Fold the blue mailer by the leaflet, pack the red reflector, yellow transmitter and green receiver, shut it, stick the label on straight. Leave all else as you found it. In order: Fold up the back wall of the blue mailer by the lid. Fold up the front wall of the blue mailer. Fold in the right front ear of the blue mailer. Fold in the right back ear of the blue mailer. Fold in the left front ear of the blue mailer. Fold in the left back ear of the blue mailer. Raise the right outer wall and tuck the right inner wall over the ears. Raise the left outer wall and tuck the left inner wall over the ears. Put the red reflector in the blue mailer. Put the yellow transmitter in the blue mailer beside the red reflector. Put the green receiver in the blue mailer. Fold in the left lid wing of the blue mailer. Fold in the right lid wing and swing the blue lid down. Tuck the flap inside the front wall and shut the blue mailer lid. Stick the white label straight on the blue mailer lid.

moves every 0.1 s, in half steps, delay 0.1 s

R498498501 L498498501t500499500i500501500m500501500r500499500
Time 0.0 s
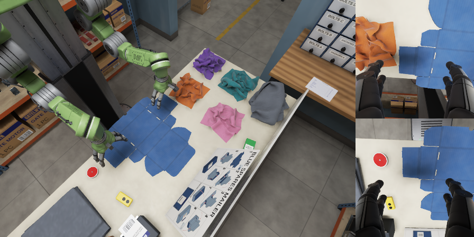C563 R418713321500600500560500580126t518426647i518574647m482574647r482426647e358671366 L476718396500600500440500420126t518574647i518426647m482426647r482574647e418673444

R504502496492494497500t500506500i500494500m500494500r500506500 L501500497503508492500t500494500i500506500m500506500r500494500
R516508487479486495500t500512500i500489500m500489500r500511500 L507504492506518481500t500488500i500512500m500512500r500488500
R529514477465478488500t500511500i500489500m500489500r500511500 L511506486509530469500t500489500i500512500m500512500r500488500
R539518467452470484500t500509499i500489499m500489499r500511499 L516506478512540456500t500491500i500511500m500511500r500489500
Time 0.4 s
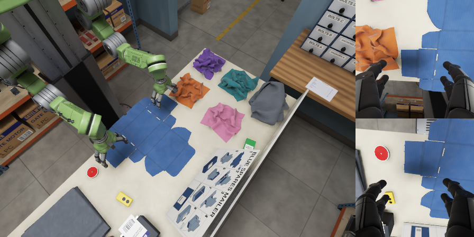C563 R420714319503599490554507584114t518435647i518565647m482565647r482435647e358674366 L478719395510599503433509426114t518565647i518435647m482435647r482565647e417674444

R544520462444466481500t500506500i500489500m500489500r500511500 L518510478515546450500t500494500i500511500m500511500r500489500
R544520462442466478500t500505500i500489500m500489500r500511500 L518510478514548448500t500495500i500511500m500511500r500489500
R543520465443466475500t500506500i500488500m500488500r500512500 L518510478514548448500t500495500i500511500m500511500r500489500
R541518466443466475500t500507500i500489500m500489500r500511500 L518508478514548448500t500493500i500511500m500511500r500489500
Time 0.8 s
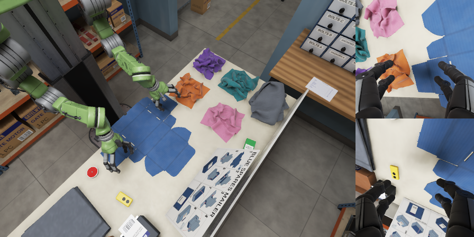C563 R431719309523586455536536586093t518443647i518552647m482552647r482448647e351684371 L483721390546589504422543455092t518557647i518448647m482448647r482552647e411679449

R537516468443464475500t500508500i500489500m500489500r500511500 L516508478514550448500t500492500i500511500m500511500r500489500
R535514471443464475500t500508500i500488500m500488500r500512500 L514508479514550448500t500491500i500512500m500512500r500488500
R528512479450468476500t500508500i500489500m500489500r500511500 L512508480516548447500t500491500i500512500m500512500r500488500
R520508486461474481500t500509500i500495500m500495500r500505500 L512506480516548447500t500491500i500512500m500512500r500488500
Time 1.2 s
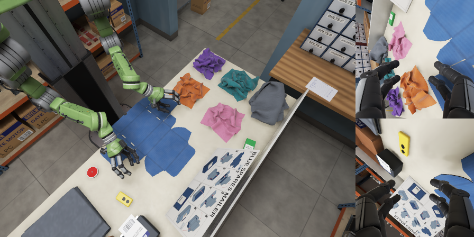C563 R440721302550556434524564573070t518453647i518539647m482539647r482461647e340691376 L488722385575565490434575490070t518547647i518461647m482461647r482539647e406684458

R512506492476484488500t500509500i500496500m500496500r500504500 L511506481517550449500t500492500i500512500m500512500r500488500
Rt500510500 L508506485517550449500t500490500i500513500m500513500r500487500
R500500500496498497500t500507499i500485497m500485497r500515497 L504506487515544454500t500488500i500513500m500513500r500487500
Rt500502500i500499500m500499500r500501500 L502504490513536464500t500488500i500513500m500513500r500487500
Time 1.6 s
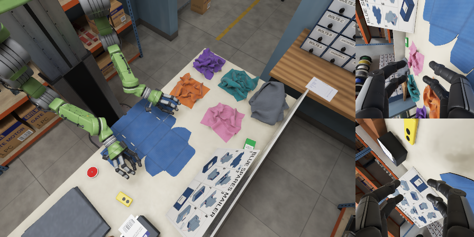C563 R443722300561542433522573565053t518464647i518533647m482533647r482467647e337693379 L490722380587536467468593519044t518535647i518476647m482476647r482524647e402687467

Rt500505499i500495499m500495499r500505499 L502502495509522478500t500487500i500511500m500511500r500489500
Rt500501500i500506501m500506501r500494501 Lt500487499i500506499m500506499r500494499
L500500500t500487499i500504499m500504499r500496499
L500500500500500500500t500496499i500507498m500507498r500493498
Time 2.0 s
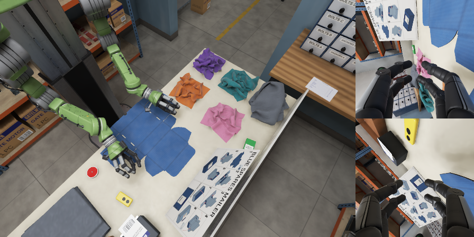C563 R443722300561542432522573565046t518468646i518530646m482530646r482470646e337693379 L490722378586527457484595527016t518519647i518487647m482487647r482513647e399688470

Li500501500m500501500r500499500
Lt500497500
Ri500501500m500501500r500499500 L499496498499502498500t500491498i500510496m500510496r500490496
L496486493500506496500t500482492i500524487m500524487r500476487
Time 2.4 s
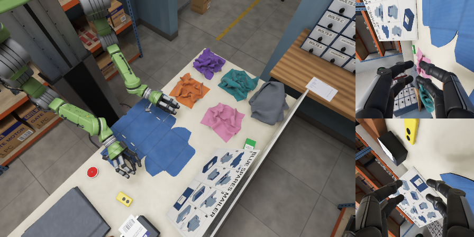C563 R443722300561542432522573565049t518467646i518532646m482532646r482468646e337693379 L490722378586527456484595527009t518514646i518490646m482490646r482510646e399688470

L491470482499512489500t500499501i500498501m500498501r500502501
L482452469497520481500
L470438454498528474500m500494502r500506502
L457424446500536469500
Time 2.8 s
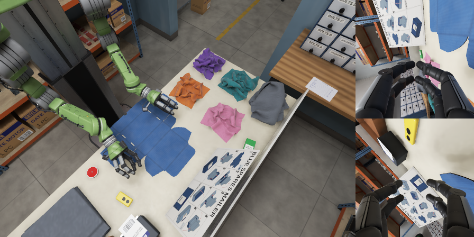C563 R443722300561542432522573565050t518467646i518533646m482533646r482467646e337693379 L488714372583517446498596527003t518511646i518492646m482491646r482509646e398688471

L439418441503544465500m500499500r500501500
L420416439505550462500
L401424442508554458500
L385436450516558456500
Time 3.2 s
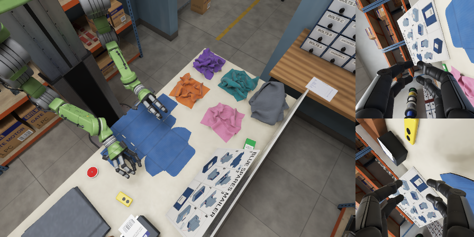C563 R443722300561542432522573565050t518467646i518533646m482533646r482467646e337693379 L472696358562499422533591525006t518511647i518489647m482489646r482511646e397687474

Re500498500 L377456461524560454500e488496521
L376478475531558455500e488500521
Re500498500 L381504490538554456500e490502521
Re500496500 L396522507544548458500e490500521
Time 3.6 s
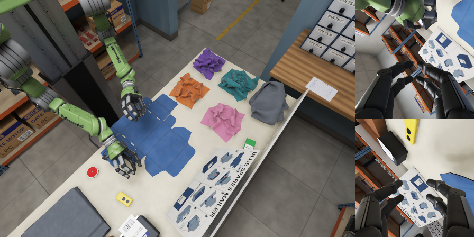C563 R443722300561541432522573565050t518467646i518533646m482533646r482467646e337693379 L445689351525503403570569520006t518511647i518489647m482489646r482511646e395686480

Re500496500 L415540527548542458500e490498521
Re500496500 L438550542552534461500e492496520
Re500496500 L463554552551526463500e493496517
L486550561550516466500
